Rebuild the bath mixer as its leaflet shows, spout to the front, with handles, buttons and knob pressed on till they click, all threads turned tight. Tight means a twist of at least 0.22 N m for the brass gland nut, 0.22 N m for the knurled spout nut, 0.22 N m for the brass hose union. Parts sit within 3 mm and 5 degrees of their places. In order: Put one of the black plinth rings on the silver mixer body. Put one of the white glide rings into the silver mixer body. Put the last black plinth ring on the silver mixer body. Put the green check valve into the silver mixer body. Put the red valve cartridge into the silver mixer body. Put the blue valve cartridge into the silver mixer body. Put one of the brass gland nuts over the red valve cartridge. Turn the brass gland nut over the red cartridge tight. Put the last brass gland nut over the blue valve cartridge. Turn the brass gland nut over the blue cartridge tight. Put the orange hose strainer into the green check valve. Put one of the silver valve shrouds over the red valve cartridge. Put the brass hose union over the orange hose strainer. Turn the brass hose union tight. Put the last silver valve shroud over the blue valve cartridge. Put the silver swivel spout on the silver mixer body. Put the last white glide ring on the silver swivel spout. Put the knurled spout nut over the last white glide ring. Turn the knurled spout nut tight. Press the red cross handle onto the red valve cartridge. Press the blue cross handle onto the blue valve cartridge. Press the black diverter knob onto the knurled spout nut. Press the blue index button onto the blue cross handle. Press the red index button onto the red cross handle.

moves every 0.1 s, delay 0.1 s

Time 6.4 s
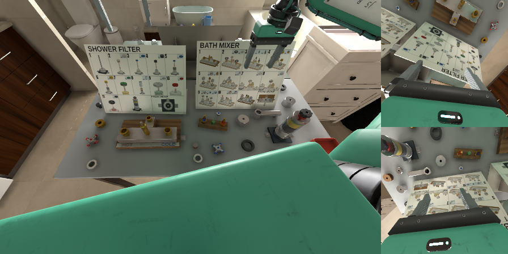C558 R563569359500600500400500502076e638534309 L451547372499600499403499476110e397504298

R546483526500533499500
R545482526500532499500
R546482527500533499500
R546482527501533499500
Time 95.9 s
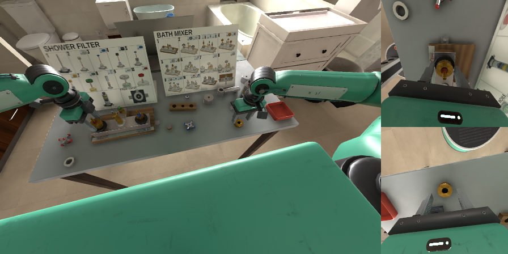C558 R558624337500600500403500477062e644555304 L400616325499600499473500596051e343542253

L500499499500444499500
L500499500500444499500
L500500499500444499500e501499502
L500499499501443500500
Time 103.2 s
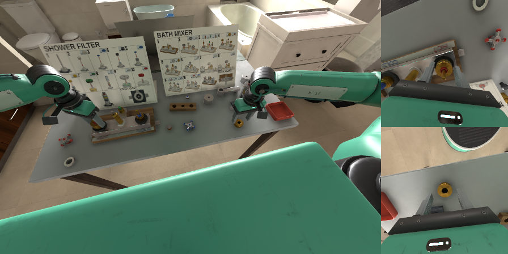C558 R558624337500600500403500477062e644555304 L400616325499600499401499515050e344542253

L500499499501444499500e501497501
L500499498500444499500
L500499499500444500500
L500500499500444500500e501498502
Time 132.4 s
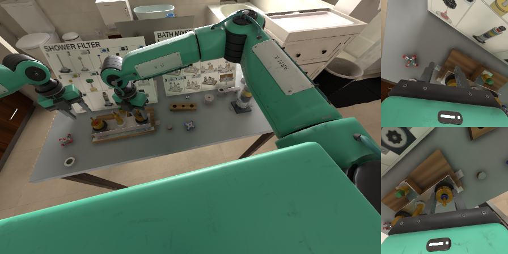C558 R444614334499600500595500469041e535542347 L383613334500600500587500550052e343543251

R501499501501532500500
hold
R501499500500502500500
hold
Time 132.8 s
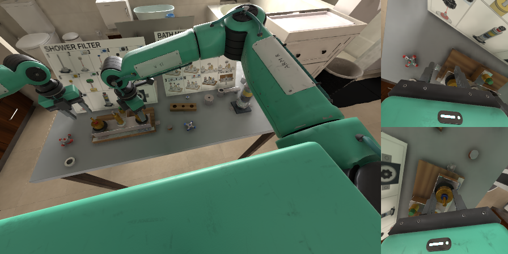C558 R444615334500600500570500429041e534539347 L383613334500600500587500550052e343543251

hold
R502499500500478500510
R502499500500456500509
R501499500500447499500
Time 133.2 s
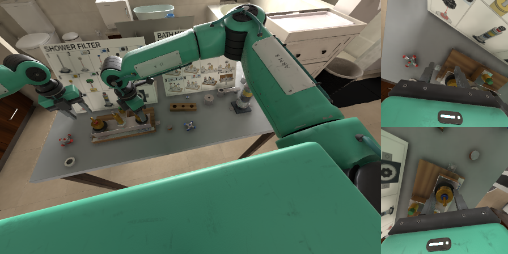C558 R444615334500600500583500444051e535541347 L383613334500600500587500550052e343543251

R501499499500447500500
R501499499500447500500
R502499499500447500500
R501499499500447500500
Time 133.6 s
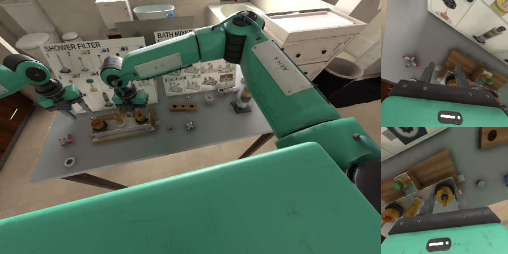C558 R444615334500600500600500510050e535543347 L383613334500600500587500550052e343543251

R501499499500447500500
R501499499500447500500
R501499499500446500500
R501500499499447500500
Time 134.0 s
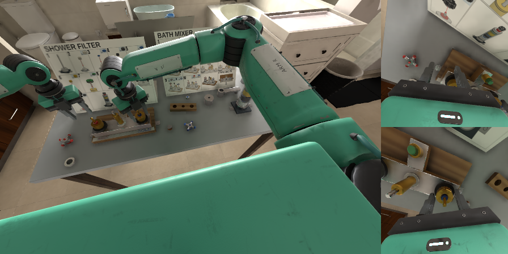C558 R444614334500600500556500583050e535546348 L383613334500600500587500550052e343543250

R501500499499447500500
R501499500500446500500e500502500
R502499500500446500500
R501499499500447500500
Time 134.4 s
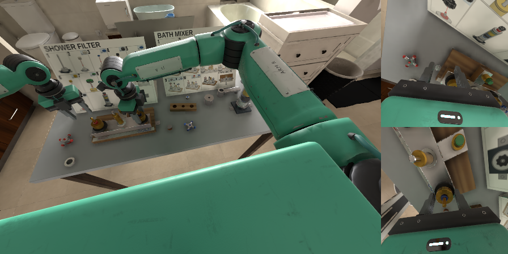C558 R444615334500600500490500600050e535547348 L383613334500600500587500550052e343543250

R501499499500447500500
R501499499500447500500
R502499499499447500500
R502499499499447500500
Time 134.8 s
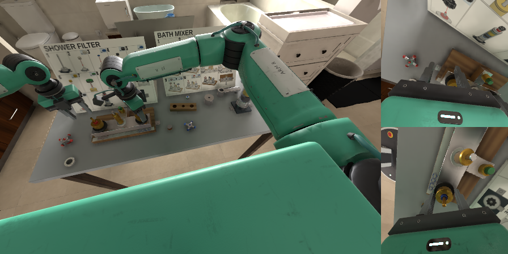C558 R444614334500600500423500564050e536548348 L383613334500600500587500550052e343543250

R501499500500447500500
R501499499500446500500
R501499499500447500500
R501499499500447500500
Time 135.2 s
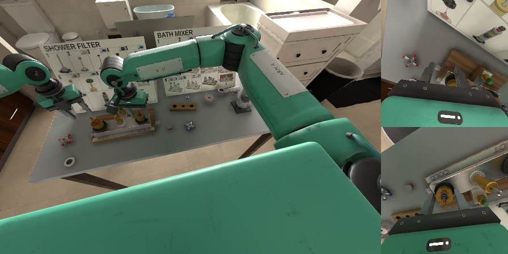C558 R444614334500600500400500491050e536550348 L383613334500600500587500550052e343543250

R501499500500446500500
R501499500500447499500
R502499499500451499500
R501499499500469500500e500500500
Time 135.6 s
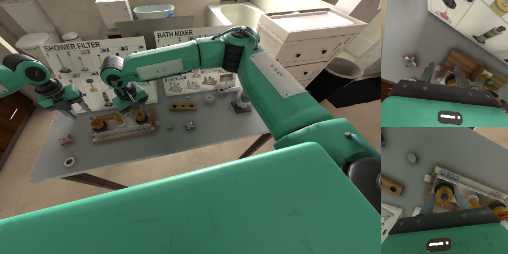C558 R444614335500600500436500423050e536551348 L383613334500600500587500550052e343543250

hold
R501500499500498500500
R501500499500500500460
R501499499500500500460
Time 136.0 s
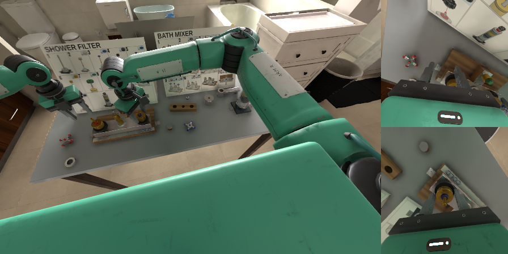C558 R444615334500600500460500408050e536551348 L383614334500600500587500550052e343543251

R502499499500500500460
R502499499500500500490
R502499499500504500490
R501499499500522500490
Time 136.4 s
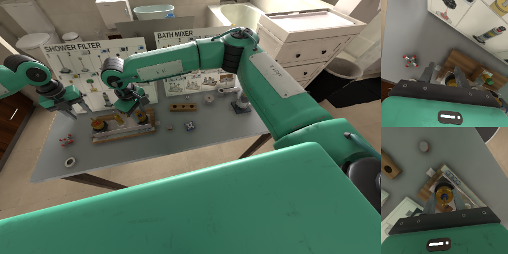C558 R444615334500600500460500408041e536551348 L383614334500600500587500550052e344543250

R501499499500541500500
R501499499500551500500
R501499499501553500500
R501499499501553500500e498495499
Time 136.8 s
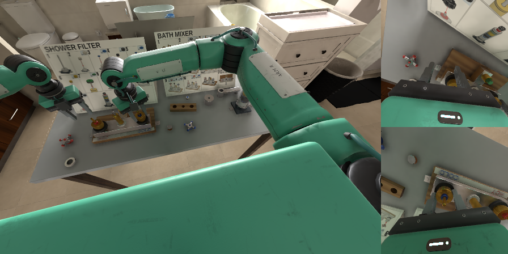C558 R444615334500600500421500439041e536551348 L383614334500600500587500550052e343543250

R501499499501554500500
R501499499501554500500
R501499499500554500500
R501499499500554501500
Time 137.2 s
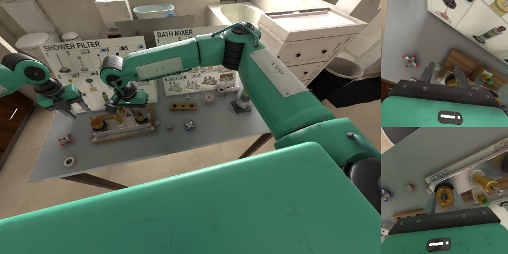C558 R444614334500600500403500523041e535548348 L383613334500600500587500550052e343543250

R501499499501553501500
R501499499501553500500
R501499499501553500500
R501499499501554501500
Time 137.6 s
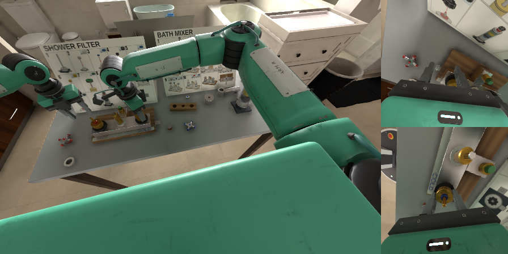C558 R444614334501600500446501584041e535547348 L383613334500600500587500550052e343543250

R501499499501554501500
R501499500501554501500
R501499500501553500500
R501498500501554500500e498493499
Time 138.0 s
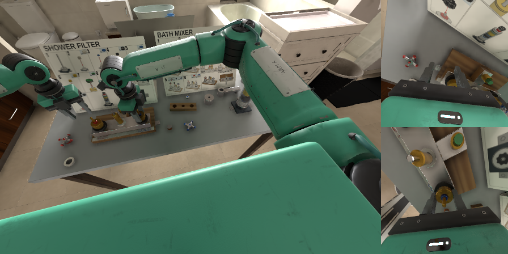C558 R444614334500600499512501599041e536546348 L383613334500600500587500550052e343543250

R500498500501554500500
R501498500501553500500
R501498500501554500500
R501498500501553500500
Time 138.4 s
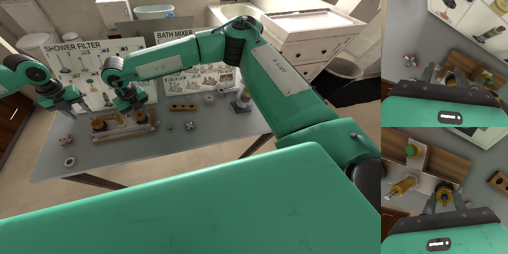C558 R444615334500600499579501561041e535545348 L383613334500600500587500550052e343543251

R501498500501553499500
R501498500501554499500
R501498500501554500500
R501498500501553500500
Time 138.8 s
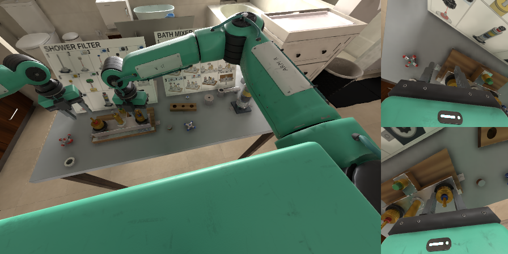C558 R444615334500600499599500487041e535543347 L383613334500600500587500550052e343543251

R501498500501549500500
R501498500501531500500e496494498
R501498500500512500500
hold
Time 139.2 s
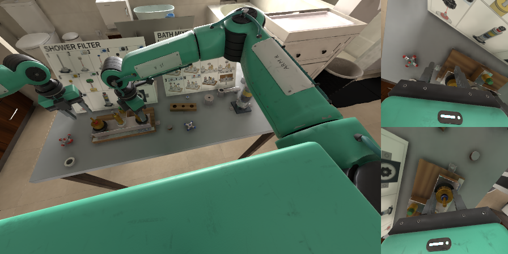C558 R444615334500600500570500429041e534540347 L383613334500600500587500550052e343543251

hold
R501498500500478500510
R501498500500456500509
R501498500500446500500
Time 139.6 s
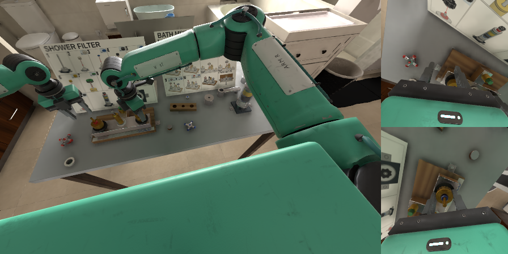C558 R444615334500600500577500436042e534540347 L383613334500600500587500550052e343543251

R502500499500446500500
R502500499500447500500
R501500499500447500500
R501499499500447500500
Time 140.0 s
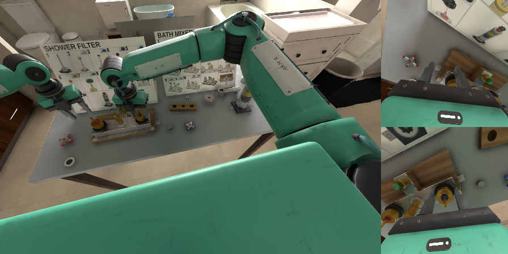C558 R444615334500600500600500509050e535543347 L383613334500600500587500550052e343543250

R501499499500447500500
R501499499500448500500
R501499499500448500500
R502499499499448500500
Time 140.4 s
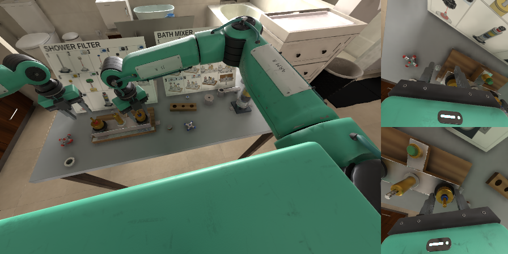C558 R444615334500600500557500582050e535546348 L383613334500600500587500550052e343543250

R502499499499447500500
R501499500500446500500e499503500
R501499500500447500500
R501499499500448500500
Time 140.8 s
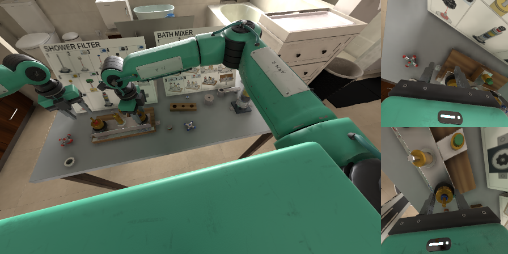C558 R444615334500600500492500600050e536547348 L383613334500600500587500550052e343543250

R501499499500448500500
R501499499500447500500
R501499499500447500500
R502500499499447500500
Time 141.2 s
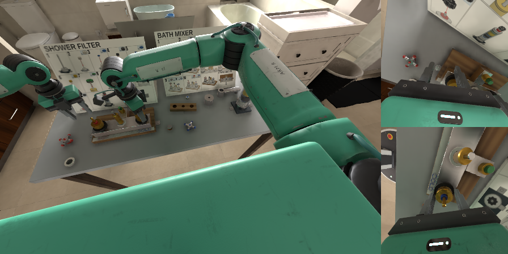C558 R444615334500600500425500566050e536548348 L383613334500600500587500550052e343543250

R502500499499448500500
R501499499500447500500
R501498499500447500500
R501499499500447500500
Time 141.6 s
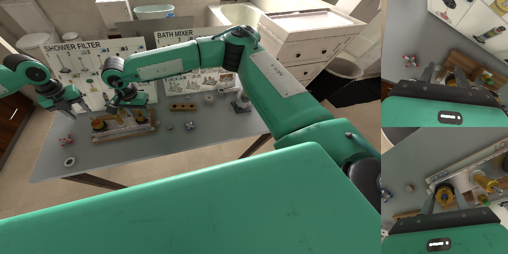C558 R444615334500600500400500494050e536550348 L383613334500600500587500550052e343543250

R501499500500447500500
R501499500500447500500e497498499
R501499500500450500500
R501499499500469500500
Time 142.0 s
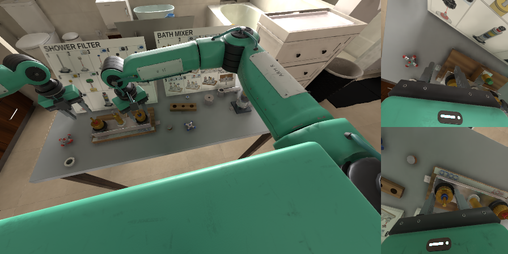C558 R444614334500600500441500420050e536549348 L383612334500600500587500550052e343543250

R501499499500488500500
hold
R502499499500500500460
R502499499500501500460
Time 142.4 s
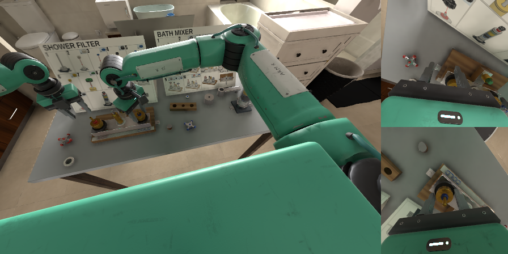C558 R444614334500600500457500410049e536549348 L383612334500600500587500550052e343542250

R501499499500501500460
R501499499500500500490
R501499499500503500490
R501499499500522500490
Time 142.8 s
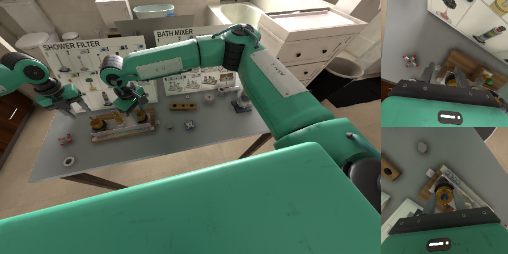C558 R444614334500600500457500410042e536549348 L383612334500600500587500550052e343542250

R501499499501542500500
R501499499501551500500
R501499499501552500500
R501499499501553500500
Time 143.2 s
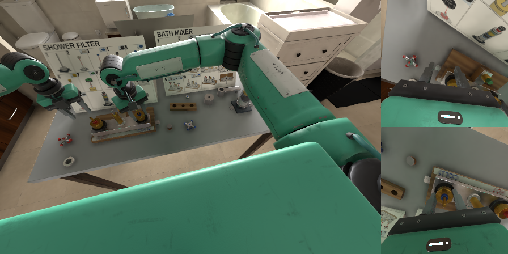C558 R444614334500600500413500450042e536549348 L383612334500600500587500550052e343542250

R501499499501553500500
R501499499500552500500
R501499499500552500500
R501499499500553500500
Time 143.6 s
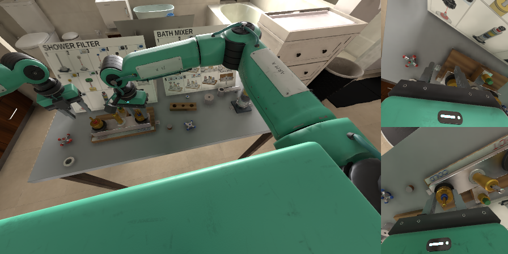C558 R444614334500600500401500515042e536548348 L383612334500600500587500550052e343542250

R501499499501553500500
R501499499501553500500
R501499499500553500500
R501499499500553501500
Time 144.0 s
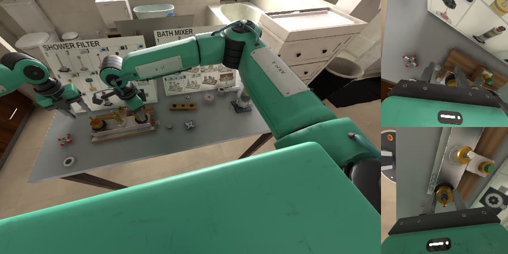C558 R444614334500600500448500586042e535547348 L383612334500600500587500550052e343542250

R501499500501553501500
R501499500501553500500
R501499500501553500500
R501499500501553500500
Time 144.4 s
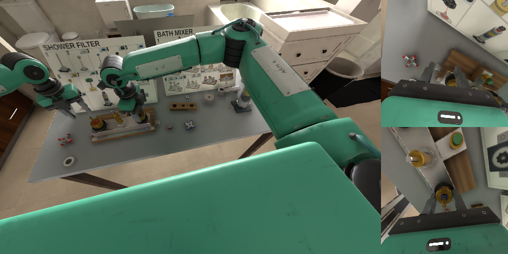C558 R444614334500600499514501599042e535546348 L383612334500600500587500550052e343542250

R501499500501553500500
R501499500501553500500e497493499
R501499500502554500500
R501499500502554500500
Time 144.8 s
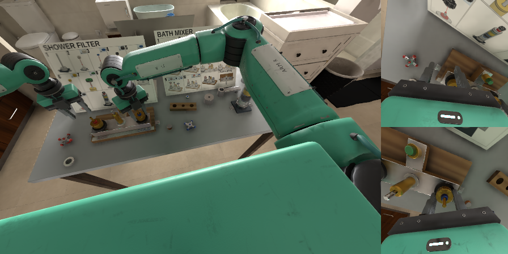C558 R444615334500600499585501553042e535544348 L383613334500600500587500550052e343543251

R501499500501553499500
R501499500500553499500
R501499500500553500500
R501499500501554501500
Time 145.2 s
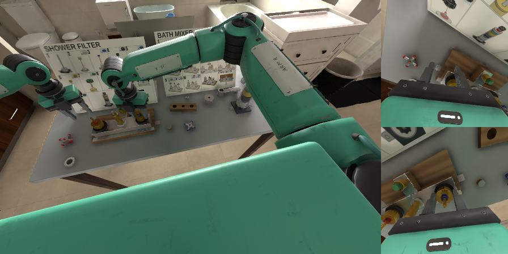C558 R444615334500600500599499488041e535543347 L383613334500600500587500550052e343543251

R501499499500487500500
hold
hold
hold
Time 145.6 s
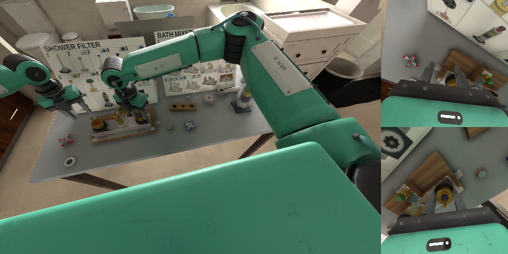C558 R444615334500600500597500477041e535543347 L383613334500600500587500550052e343543250

hold
R501499499500499500511
hold
hold
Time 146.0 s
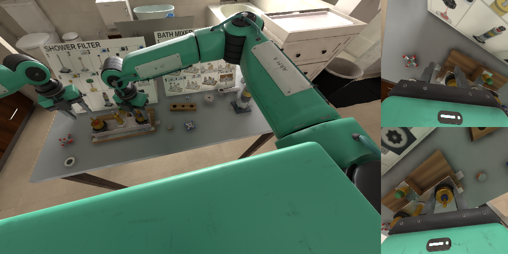C558 R444615335500600500598500480052e535543347 L383613334500600500587500550052e343543251

R502499499
R502495499 L503496499500498500491
R502484499 L509487499500491500500
R505472501500501500500 L517476498500483500500
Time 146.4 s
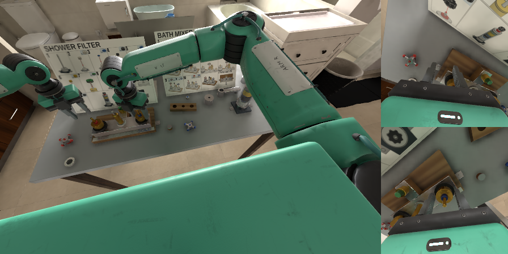C558 R444613334500600500598500480052e535541347 L384611334500600500584500555043e344542251

R515463508500505500500 L526465498500474500500
R526458514500509500519 L533459497500467500500e507482512
R534459519500512500500 L539458498500463499500e510478516
R537462521500514500500 L543464498499462499500e512477519
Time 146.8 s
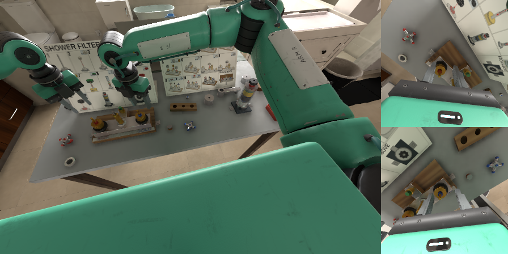C558 R451598339500600500596500472067e542535348 L395598334500600501557500582043e345537253

R537465522500514500500 L547473498499461499500
R538467522500514500500 L551481497500461500500
R541471523500514500500 L553489497500462500500e520482530
R544477525500515500500 L555495497500463499500e523481531
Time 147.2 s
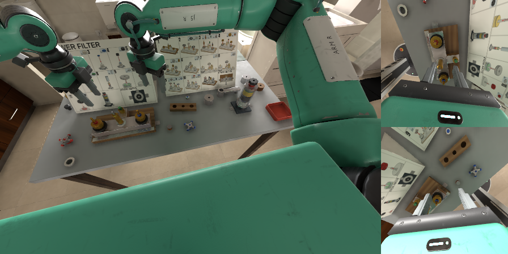C558 R469583350500600500587500450071e563526347 L417587333499600500497500600043e353526265

R547483527500515499500 L556498497500464499500e526483533
R549490527500515499500 L556499497500465499500e528484533
R549494527500514500500 L555502497500464499500e532484534
R548498527500514500500 L554507497500463499500e534485533
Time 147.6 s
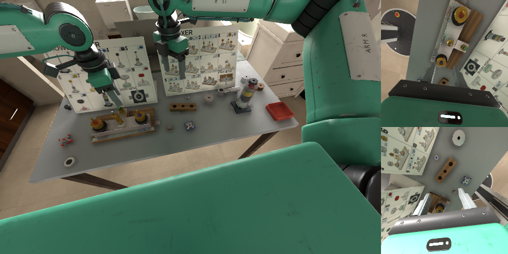C558 R489578362500600500574500432071e581525344 L440587332499600500447499585043e365518279

R548499528500514500500 L552514497500461499500e535489533
R549499528500514500500 L548523498500459499500e536494533
R549499528500514499500 L541534498500460499500e534501531
R548499528500514499500 L534541498500461499500e531507529
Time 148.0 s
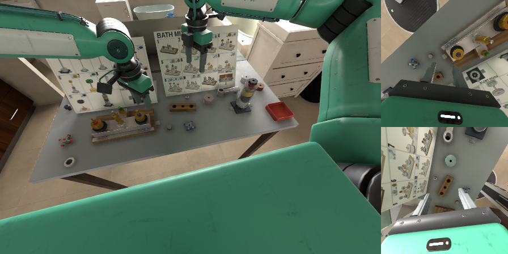C558 R509578374500600500558500418071e596527340 L460597331499600500409499542043e380514293

R547499527500513500500 L528545498500463498500e529512527
R547499527501513500500 L525546499500465499500e528515526
R548499527501514499500 L523547498500467499500e528518525
R548499528500515499500 L519543498501472499500e524519521
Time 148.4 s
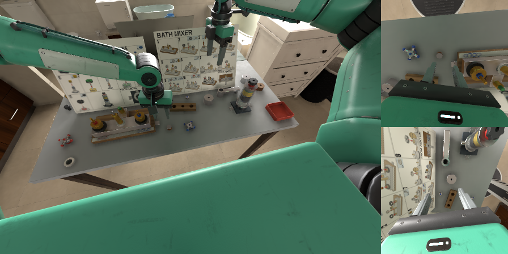C558 R527578385500600500543500410071e605529336 L471614331499600499400499497043e390518301

R547500527500514500500 L510531499501484499500e515516514
R546502527501514500500 L502520499
R545507526501514499500 L499508499
R544515525500515499500 L499503498
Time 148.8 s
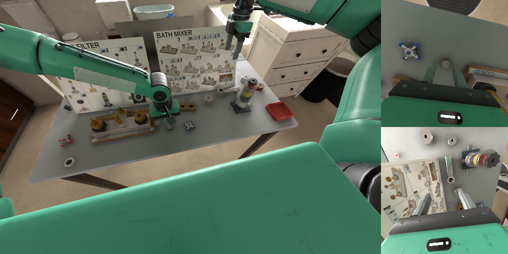C558 R547579397500600500523500403071e613531332 L474627330500600500403500477043e397524307

R541524523500515499500 L499500499500500500500
R539531522501515499500
R534535520501514500500e503513501
R532539518501514500500
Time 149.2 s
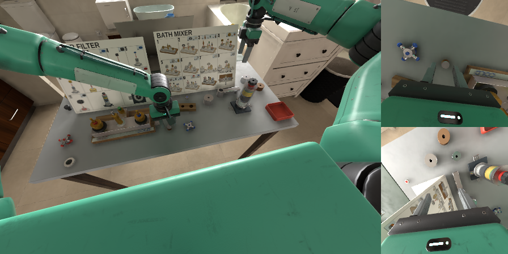C558 R566592409500600499498499400071e617538330 L474627330500600500403500477043e397525307

R531540517501514499500
R531541517501514499500
R529539516501513500500
R524537513501511500500
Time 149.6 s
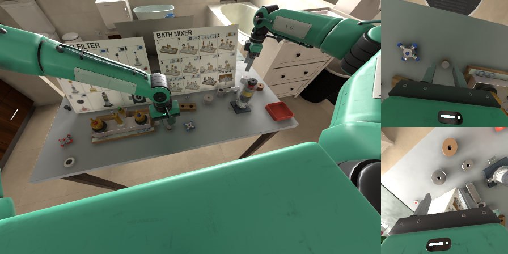C558 R580610416500600500478500402071e618545331 L474627330500600500403500477043e397525307

R513528507500507500500
R504517502
R500507500501500499500
R499502499
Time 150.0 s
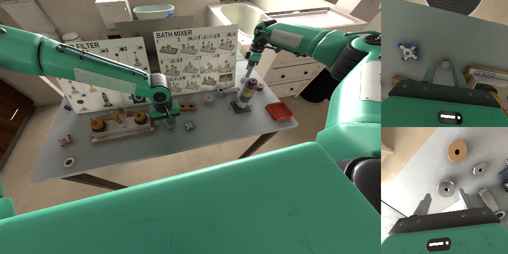C558 R583619419500600499472499404071e617549332 L474627330500600500403500477043e397525307

hold
hold
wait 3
R498497498
R497497498 L498499498
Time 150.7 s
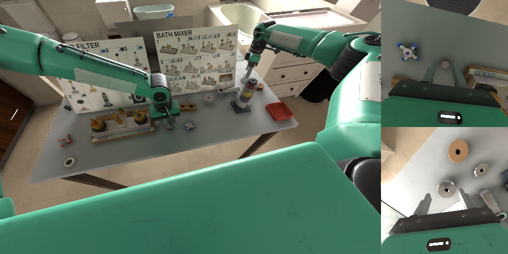C558 R583620419501600500472500404071e617549332 L474627330500600500403500477043e397525307

R498498498
hold
hold
L499507499
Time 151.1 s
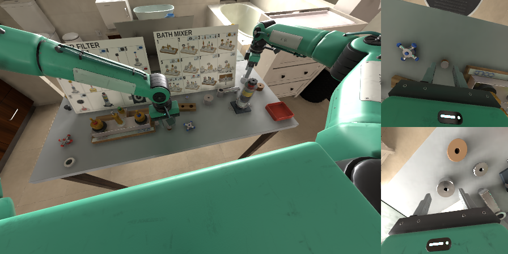C558 R583619419501600500472500404071e617549332 L474627330500600500403500477043e396525307

L498514499
L498516499
L498513499
L499507499
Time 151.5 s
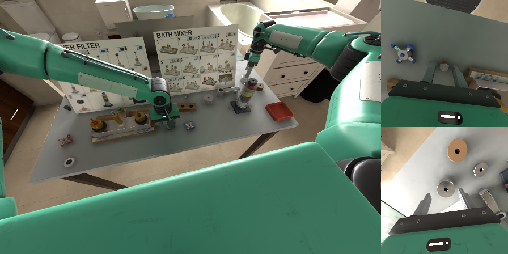C558 R583620419501600500472500404071e617549332 L473632330500600500403500477043e397529309

hold
hold
L499500498500500500460
L499500498500500500460
